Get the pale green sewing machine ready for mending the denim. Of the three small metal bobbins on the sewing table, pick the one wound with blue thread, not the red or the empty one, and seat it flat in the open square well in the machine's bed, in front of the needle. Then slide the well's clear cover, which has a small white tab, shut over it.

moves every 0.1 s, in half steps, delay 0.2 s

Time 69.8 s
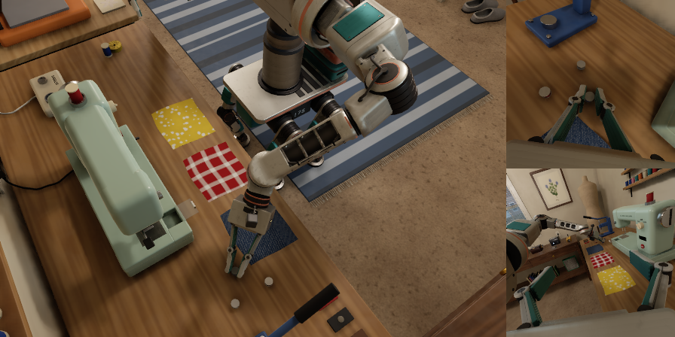C557 R437686515539512409408510462144e418743630 L493746335473572436408500539019e579660407

L485446513
L472422522
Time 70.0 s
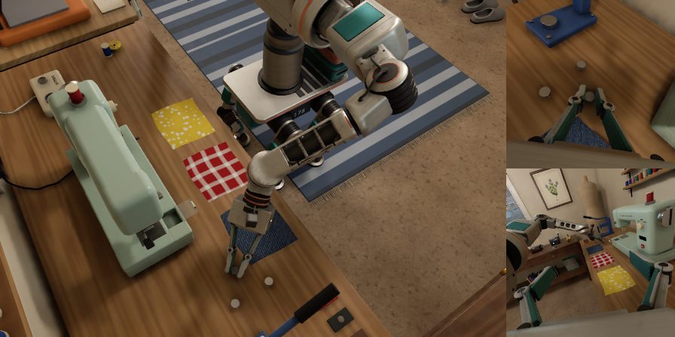C557 R437686515539512409408510462144e418743630 L492745336473572436408500539019e579660407

L457410537
L438410551
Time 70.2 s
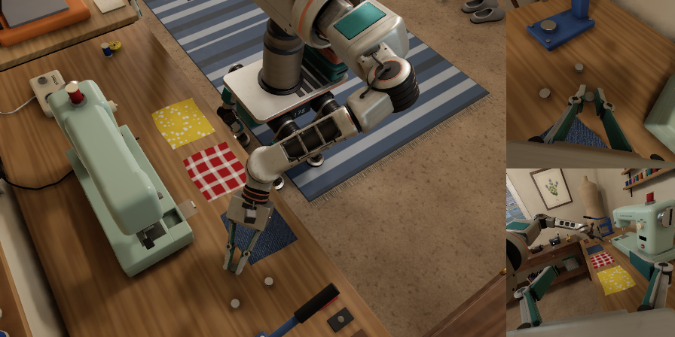C557 R437686515539512409408510462144e418743630 L491739337473571435408500539019e579657408

L425420564500498500500
L412438575
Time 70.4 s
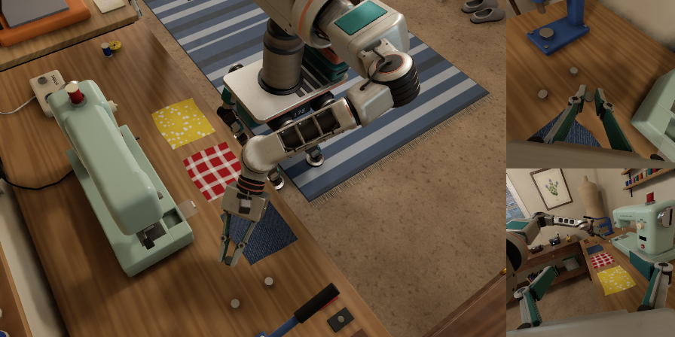C557 R437686515539512409408510462144e418743630 L486732341473571435408500539019e578653409

L403456581
L397472582
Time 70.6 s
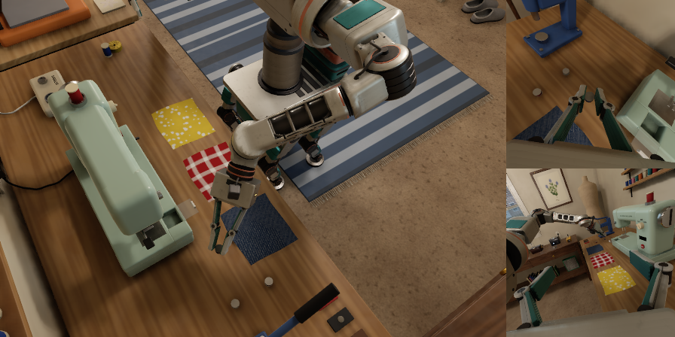C557 R437686515539512409408510462144e418743630 L479726346473571435407500538019e573648409

L396486576
L400500568
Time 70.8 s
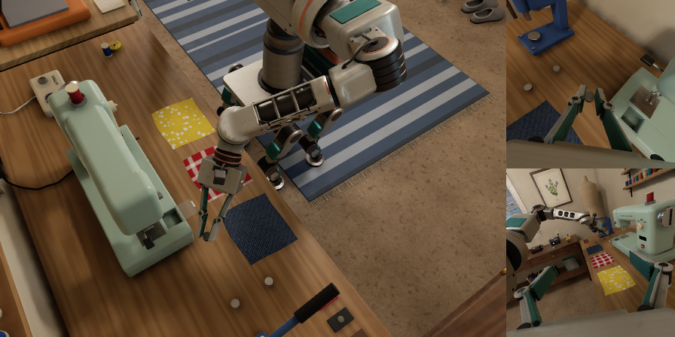C557 R437686515539512409408510462144e418743630 L471723353474571435407500538019e565644410

L411512557
L426518544
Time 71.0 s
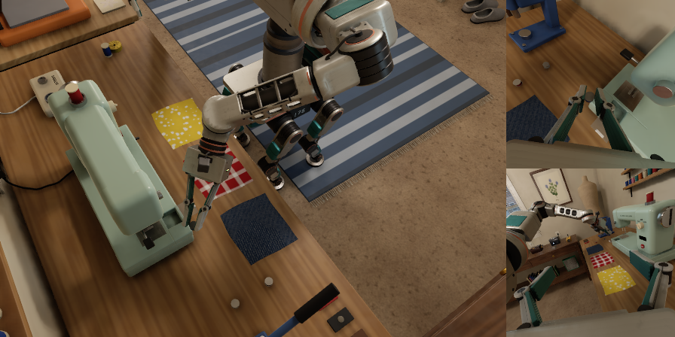C557 R437686515539512409408510462144e418743630 L463722359474571435407500538019e556641411

L441520531
L458518521
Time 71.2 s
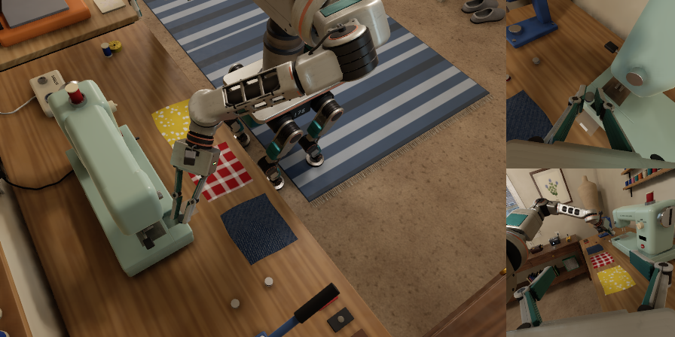C557 R437686515539512409408510462144e418743630 L456724363474571435407500537019e549640412

L473512512
hold
